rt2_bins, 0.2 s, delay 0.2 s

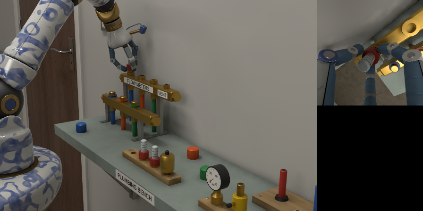R 673 55 200, 36 -16 -92, -93 5 -38, 29, tips 0 -21 147, 20 12 146, -19 12 147. Base. Camera -686 -931 541, 81 52 -28, 54 -84 0

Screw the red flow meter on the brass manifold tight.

0 128 128 128 157 121 55 235 128 129 127 126 126 127 135 124 127 128 128 128
